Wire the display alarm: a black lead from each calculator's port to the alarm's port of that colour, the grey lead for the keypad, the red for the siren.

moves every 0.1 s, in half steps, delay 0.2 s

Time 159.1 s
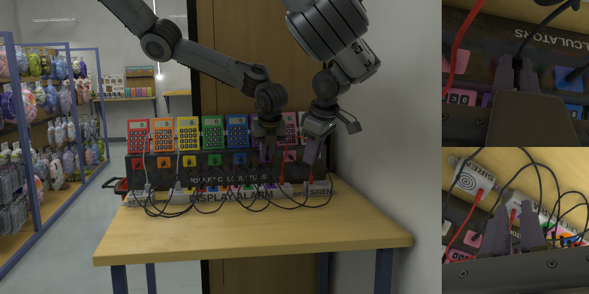C512 R557558484487593535436519425017e540480392 L532566527497588547400500493010e459476518

L501500496
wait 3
L501500496500502500510
L501500496500502500506
L503500495498500498500
hold
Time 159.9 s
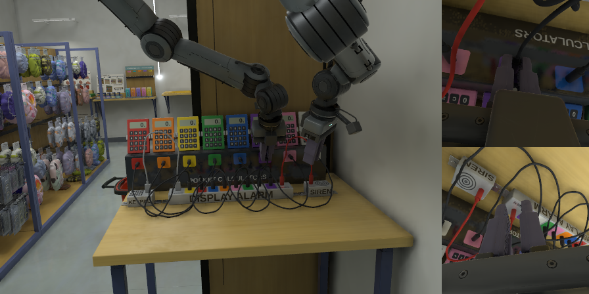C512 R557558484487593535436519426017e540480391 L532566527497588547400500493010e459476517

hold
hold
hold
hold
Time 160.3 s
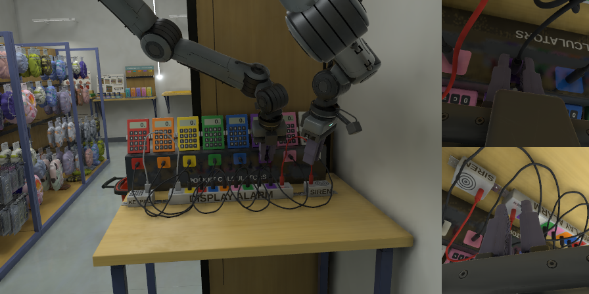C512 R557558484487593535436519426017e540480391 L533566527497589546400500493016e459476517

R510492484500500500540 L500500484
R528478454500500500540 L502498453
R541470432500500500540 L504492427
R542468427500500500540 L502484417
